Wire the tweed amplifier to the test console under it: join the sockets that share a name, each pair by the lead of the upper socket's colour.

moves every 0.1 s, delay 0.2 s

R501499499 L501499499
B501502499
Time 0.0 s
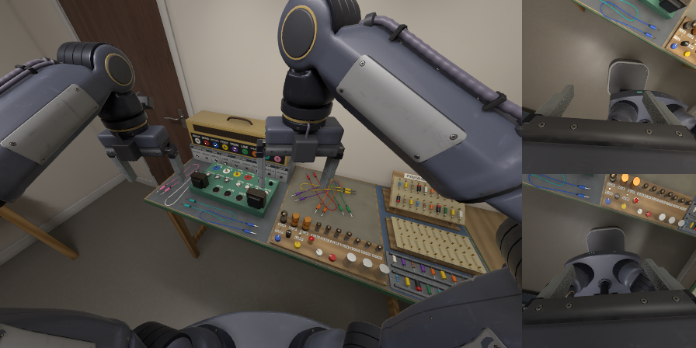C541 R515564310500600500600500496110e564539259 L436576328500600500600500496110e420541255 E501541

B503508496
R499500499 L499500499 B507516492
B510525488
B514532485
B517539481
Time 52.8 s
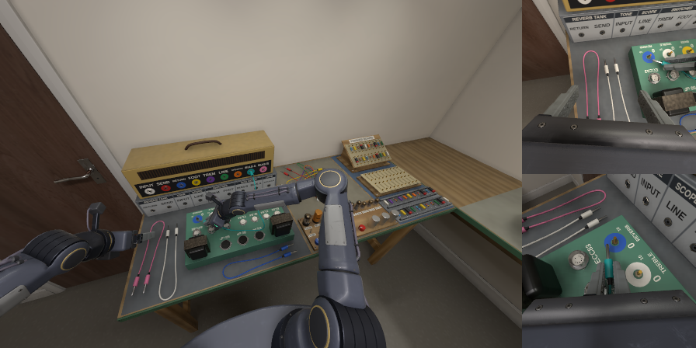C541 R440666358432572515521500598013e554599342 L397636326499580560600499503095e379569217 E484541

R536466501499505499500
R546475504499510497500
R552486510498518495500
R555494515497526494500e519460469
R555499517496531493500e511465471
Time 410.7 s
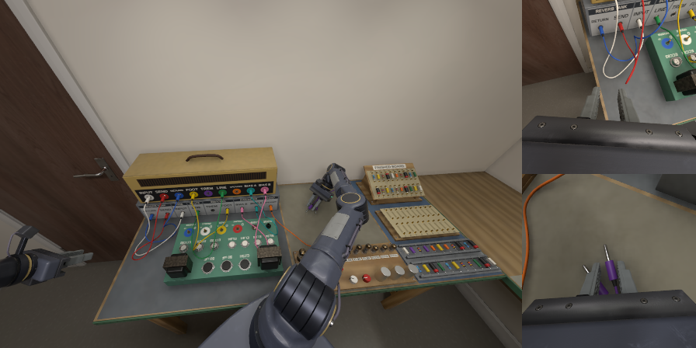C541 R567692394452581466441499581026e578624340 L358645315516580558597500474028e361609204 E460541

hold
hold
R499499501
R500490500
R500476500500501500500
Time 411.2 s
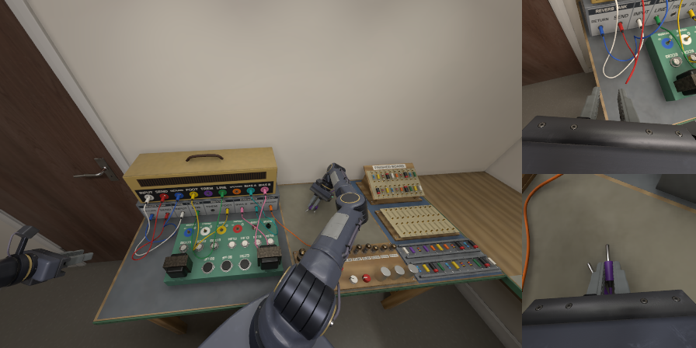C541 R567692394453581466441500581012e578624340 L358645315516580558597500474028e361609204 E460541

R500460499500505499500
R499451500501510499500
R500445502502520498500e520462476
R500445503501528497500e521462469
R500445503501529498500
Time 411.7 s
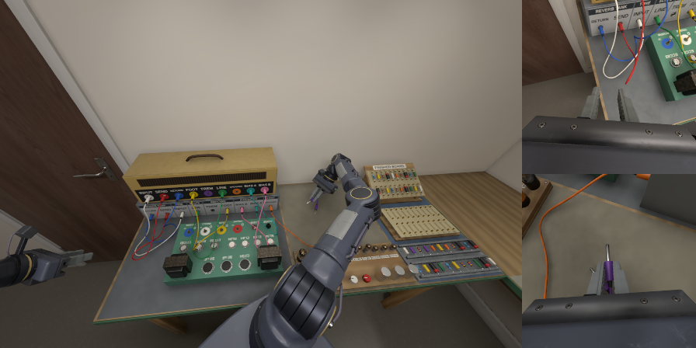C541 R567674395451583473451500587012e581613336 L358645315516580558597500474028e361609203 E460541

R499445504501528499500
R497445504500525501500
R496445503500522503500
R496445503500520505500
R496444503500518506500
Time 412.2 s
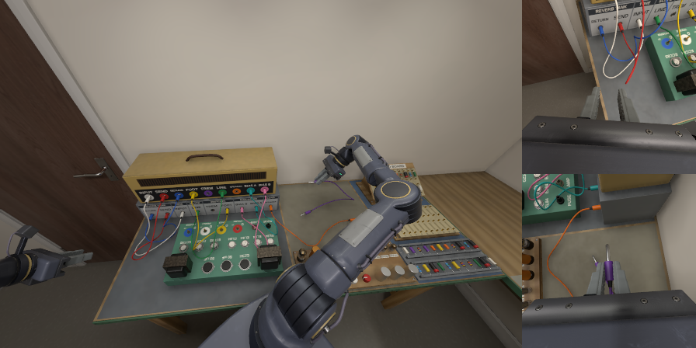C541 R566644397445584501501499600012e588591320 L358644315516580558597500474028e361609204 E460541

R495443503501517506500e496477485
R495444503502516507500
R495446503502515507500
R495445503502515506500
R495444503503515506500
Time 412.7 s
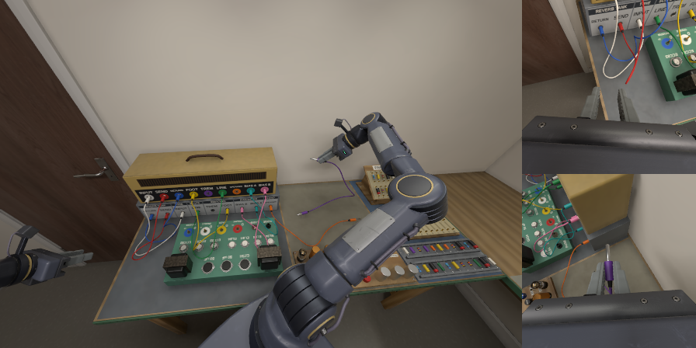C541 R564613400440577522534500594012e586577311 L358645315516580558597500474028e361609204 E460541

R496443503504516506500
R496445503504515506500
R496444503504515506500
R496444504504515506500e485484490
R497444504505515506500e486485492
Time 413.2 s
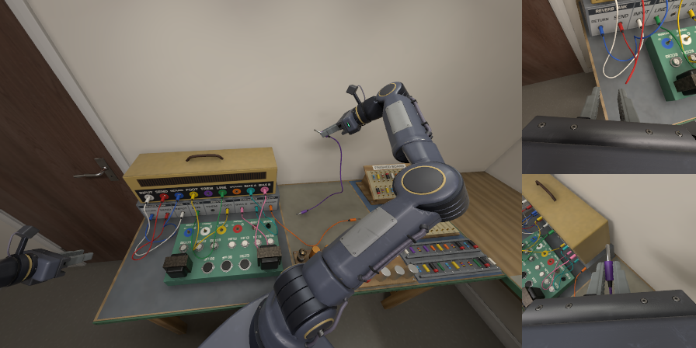C541 R561583402442569544560500580012e578564303 L358645315516580558597500474028e361609204 E460541

R497443504507514507500
R498443505509513508500
R497441506512511509500
R498442507514508511500
R498442508518504514500
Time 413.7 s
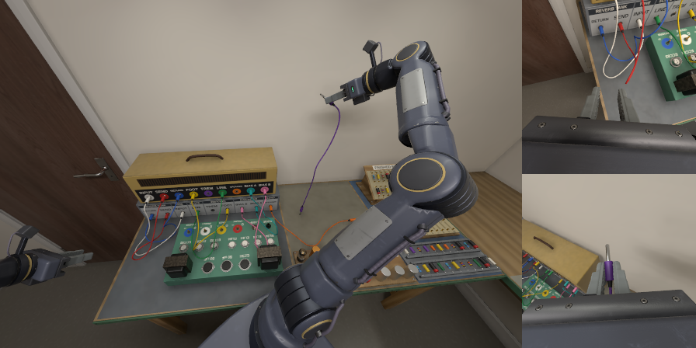C541 R559552405449554567579500561012e570555299 L358645315516580558597500474028e361609204 E460541

R499446509521501515500
R501458507518500513500
R501472504513500509500
R500485501507500505500
hold
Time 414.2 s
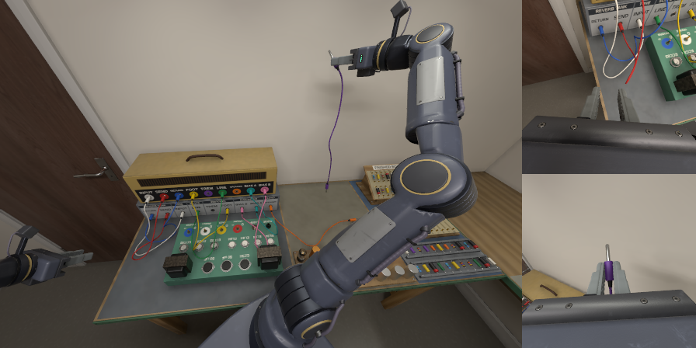C541 R558525410444518581582500557012e570555299 L358645315516580558597500474028e361609204 E460541

hold
hold
hold
hold
R501500498
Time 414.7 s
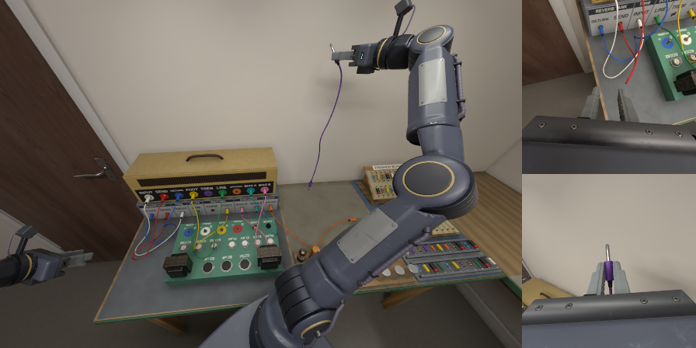C541 R558523410444513582582500557012e572556299 L358645315516580558597500474028e361609204 E460541

hold
hold
hold
hold
hold
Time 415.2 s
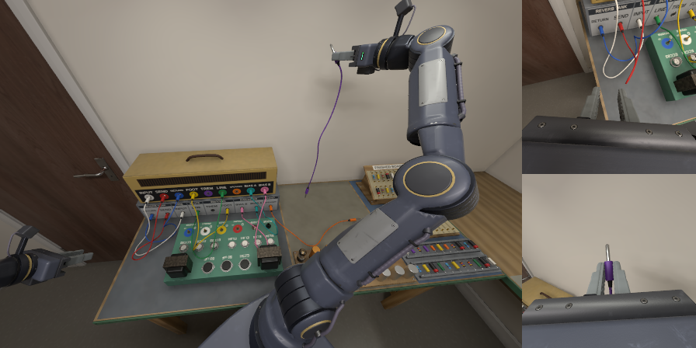C541 R558523410444513582582500557012e572556298 L358645315516580558597500474028e361609204 E460541

hold
hold
hold
hold
hold
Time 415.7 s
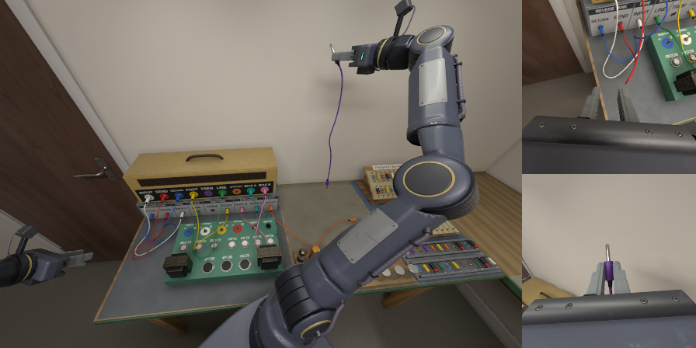C541 R558523410444513582582500557012e572556298 L358645315516580558597500474028e361609204 E460541

hold
hold
hold
hold
hold
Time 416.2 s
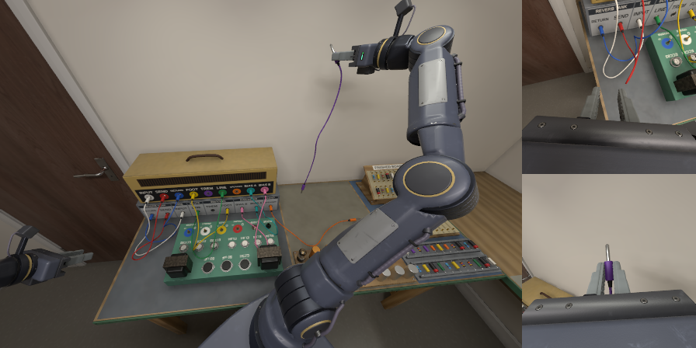C541 R558523410444513582582500557012e572556298 L358645315516580558597500474028e361609204 E460541

hold
hold
hold
hold
hold
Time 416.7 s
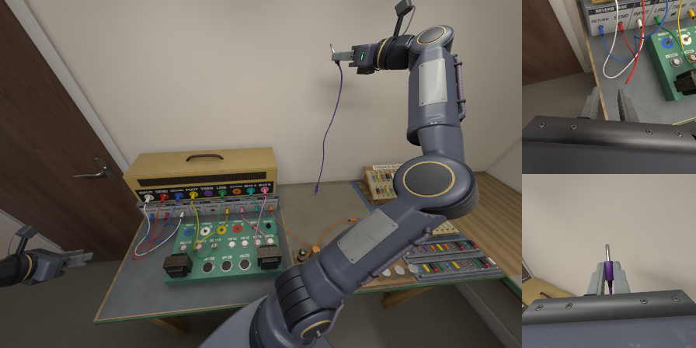C541 R558523410444513582582500557012e572556298 L358645315516580558597500474028e361609204 E460541

hold
hold
hold
hold
hold
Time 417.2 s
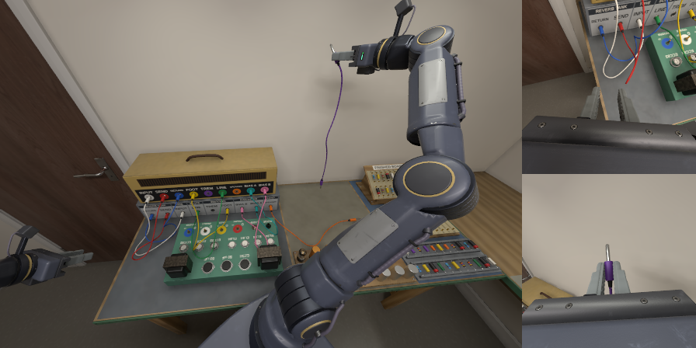C541 R558523410444513582582500557012e572556298 L358645315516580558597500474028e361609204 E460541

hold
hold
hold
hold
hold
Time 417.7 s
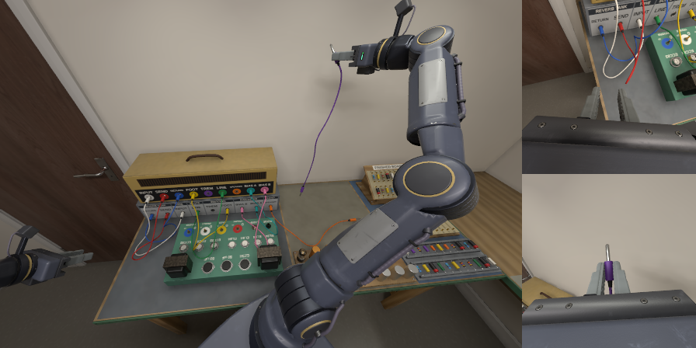C541 R558523410444513582582500557012e572556298 L358645315516580558597500474028e361609204 E460541

hold
hold
hold
hold
hold
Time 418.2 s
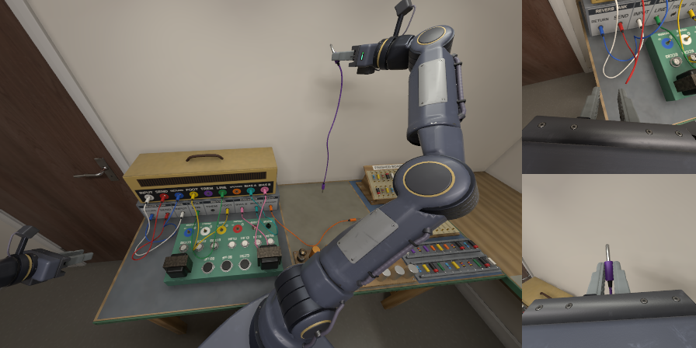C541 R558523410444513582582500557012e572556298 L358645315516580558597500474028e361609204 E460541

hold
hold
hold
hold
hold
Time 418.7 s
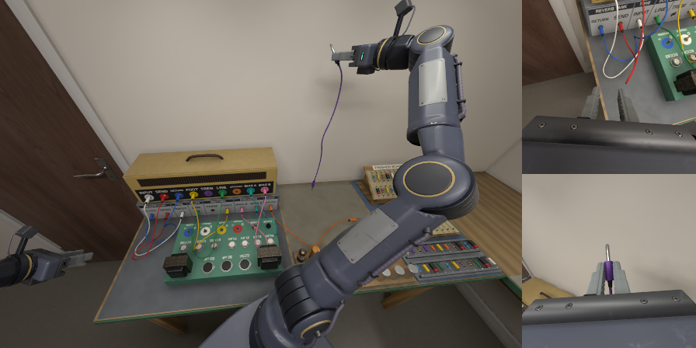C541 R558523410444513582582500557012e572556298 L358645315516580558597500474028e361609204 E460541

hold
hold
hold
hold
hold
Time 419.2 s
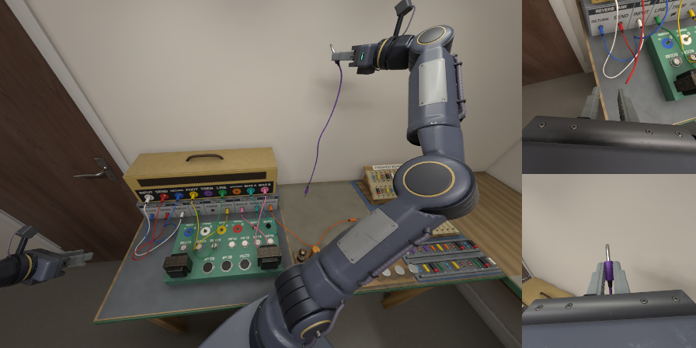C541 R558523410444513582582500557012e572556298 L358645315516580558597500474028e361609204 E460541

hold
hold
hold
hold
hold
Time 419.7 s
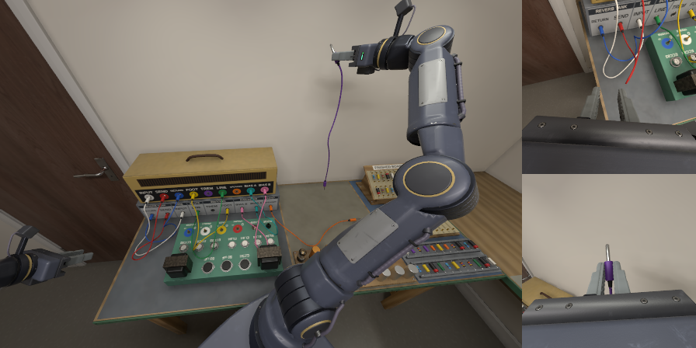C541 R558523410444513582582500557012e572556298 L358645315516580558597500474028e361609204 E460541

hold
hold
hold
hold
hold
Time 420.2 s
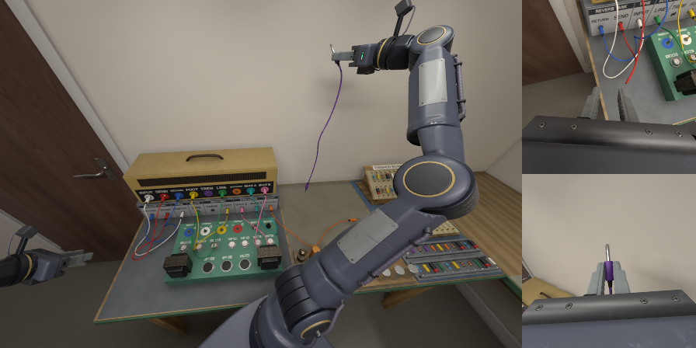C541 R558523410444513582582500557012e572556298 L358645315516580558597500474028e361609204 E460541

hold
hold
hold
hold
hold
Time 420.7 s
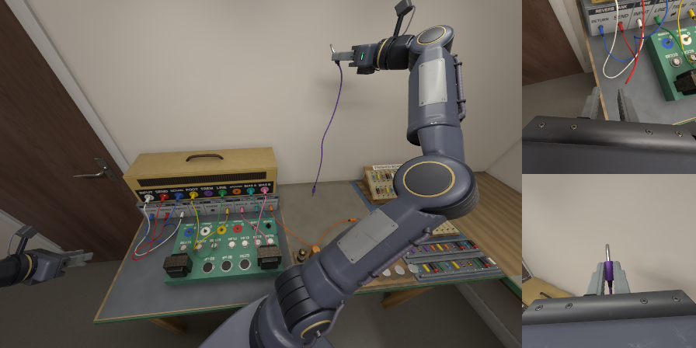C541 R558523410444513582582500557012e572556298 L358645315516580558597500474028e361609204 E460541

hold
hold
hold
hold
hold
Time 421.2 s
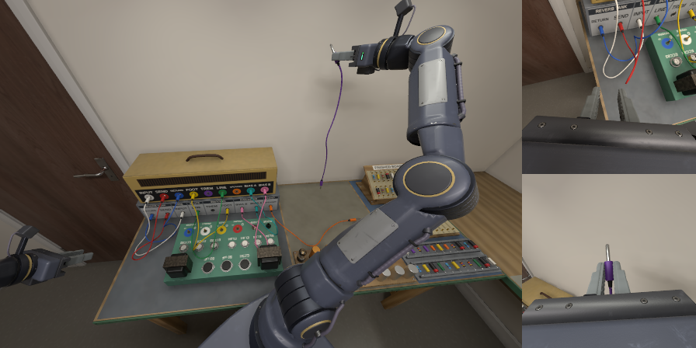C541 R558523410444513582582500557012e572556298 L358645315516580558597500474028e361609204 E460541

hold
hold
hold
hold
hold
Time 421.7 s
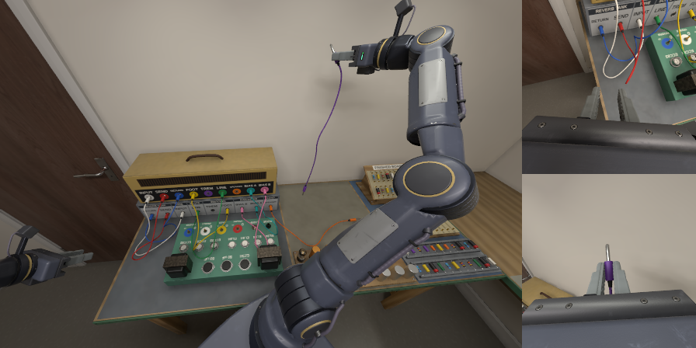C541 R558523410444513582582500557012e572556298 L358645315516580558597500474028e361609204 E460541

hold
hold
hold
hold
hold
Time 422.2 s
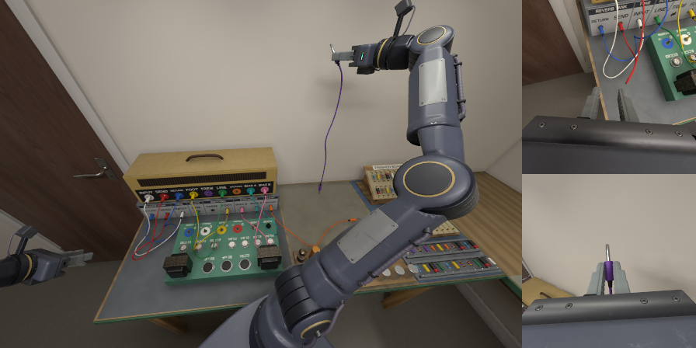C541 R558523410444513582582500557012e572556298 L358645315516580558597500474028e361609204 E460541

hold
hold
hold
hold
hold
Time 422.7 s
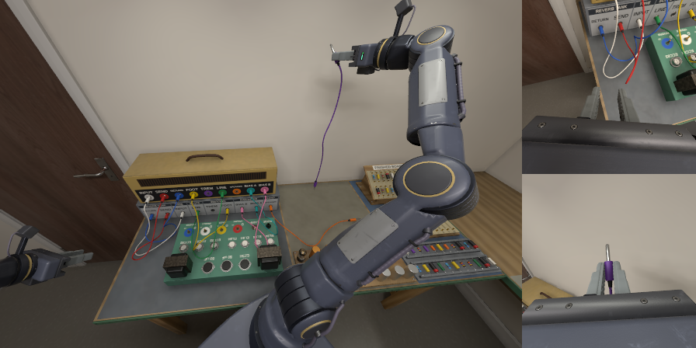C541 R558523410444513582582500557012e572556298 L358645315516580558597500474028e361609204 E460541

hold
hold
hold
hold
hold
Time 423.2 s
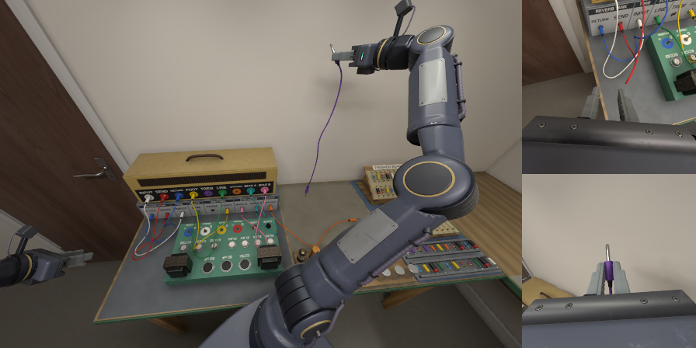C541 R558523410444513582582500557012e572556298 L358645315516580558597500474028e361609204 E460541

hold
hold
hold
hold
hold
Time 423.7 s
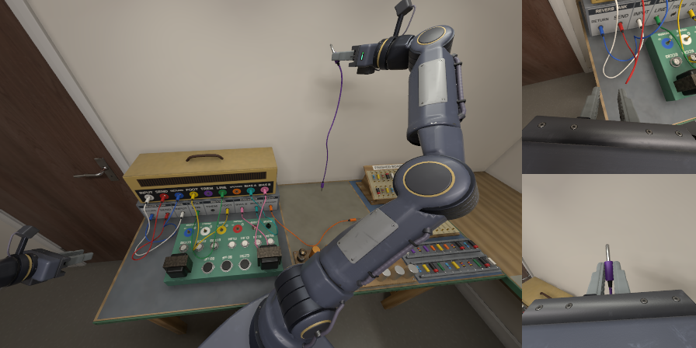C541 R558523410444513582582500557012e572556298 L358645315516580558597500474028e361609204 E460541

hold
hold
hold
hold
hold
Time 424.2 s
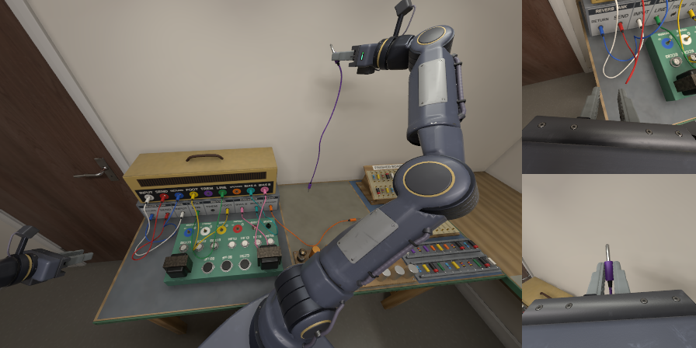C541 R558523410444513582582500557012e572556298 L358645315516580558597500474028e361609204 E460541

hold
hold
hold
hold
hold
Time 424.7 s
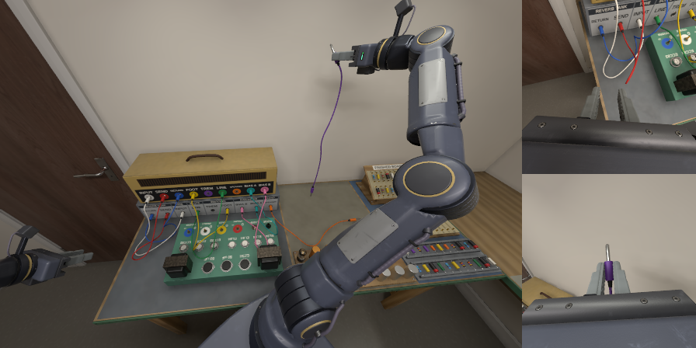C541 R558523410444513582582500557012e572556298 L358645315516580558597500474028e361609204 E460541

hold
hold
hold
hold
hold
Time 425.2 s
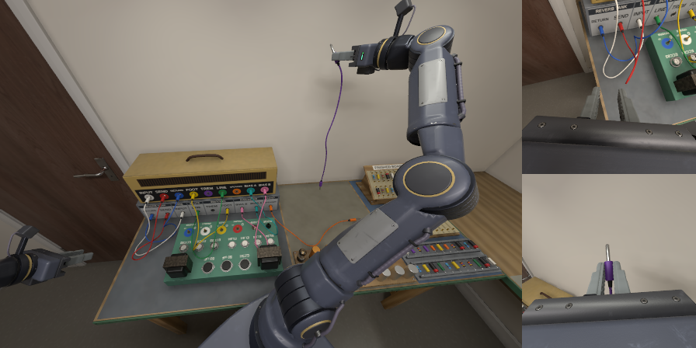C541 R558523410444513582582500557012e572556298 L358645315516580558597500474028e361609204 E460541

hold
hold
hold
hold
hold
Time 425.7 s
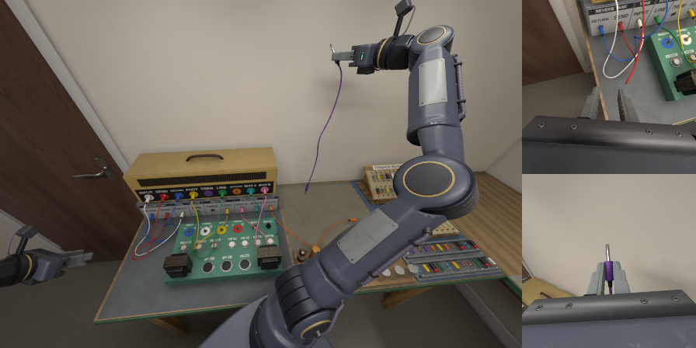C541 R558523410444513582582500557012e572556298 L358645315516580558597500474028e361609204 E460541

hold
hold
hold
hold
hold
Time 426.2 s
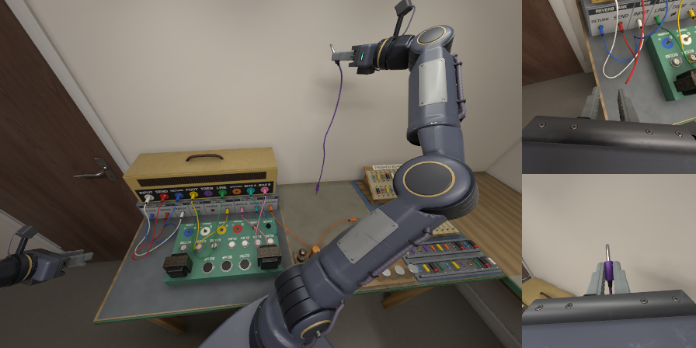C541 R558523410444513582582500557012e572556298 L358645315516580558597500474028e361609204 E460541

hold
hold
hold
hold
hold
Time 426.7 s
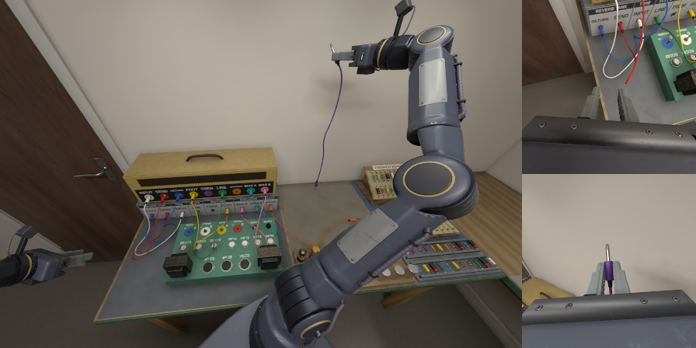C541 R558523410444513582582500557012e572556298 L358645315516580558597500474028e361609204 E460541

hold
hold
hold
hold
hold
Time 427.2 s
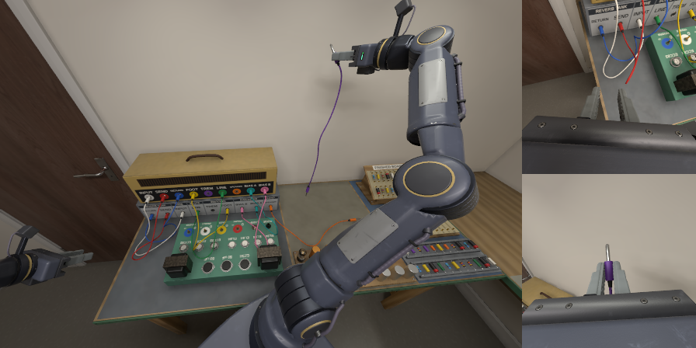C541 R558523410444513582582500557012e572556298 L358645315516580558597500474028e361609204 E460541

hold
hold
hold
hold
hold
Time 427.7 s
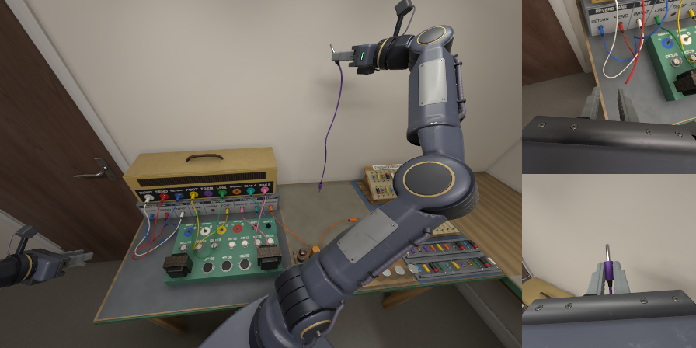C541 R558523410444513582582500557012e572556298 L358645315516580558597500474028e361609204 E460541

hold
hold
hold
hold
hold
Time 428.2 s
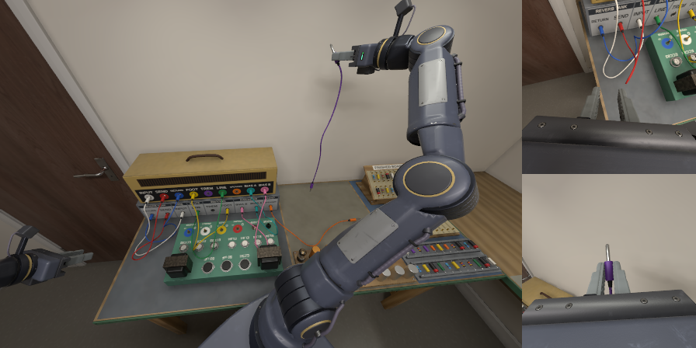C541 R558523410444513582582500557012e572556298 L358645315516580558597500474028e361609204 E460541

hold
hold
hold
hold
hold
